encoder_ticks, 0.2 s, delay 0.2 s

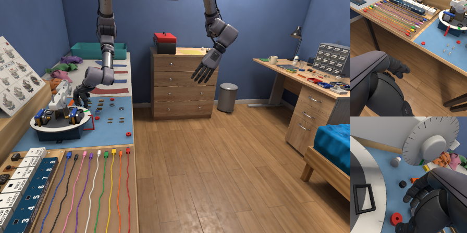R joints -29 4 86 -23 -87 144, 85 -395 54, -3 -3 -100, -71 -71 4, 37, tips 15 21 124, 23 73 126, 5 73 125, -11 40 66, -27 37 59. L joints -35 26 138 51 -86 0, 180 211 268, -53 -26 -81, -77 55 32, 96, tips 15 12 123, 26 -105 124, 5 -106 125, -16 -106 122, -40 -102 103. Torso joints 772. Base. Camera 1215 -127 568, -87 19 -46, 19 98 5
1714,2090,3021,1785,1064,3684,37,15,21,124,23,73,126,5,73,125,-11,40,66,-27,37,59,1655,2340,3615,2631,1070,2048,96,15,12,123,26,-105,124,5,-106,125,-16,-106,122,-40,-102,103,772,0,0,2048

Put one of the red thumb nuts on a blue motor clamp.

1732,2087,2971,1781,1093,3696,37,15,21,124,23,72,126,5,73,125,-11,40,66,-27,37,59,1655,2340,3615,2631,1070,2048,96,15,12,123,26,-105,124,5,-106,125,-16,-106,122,-40,-102,103,772,0,0,2048
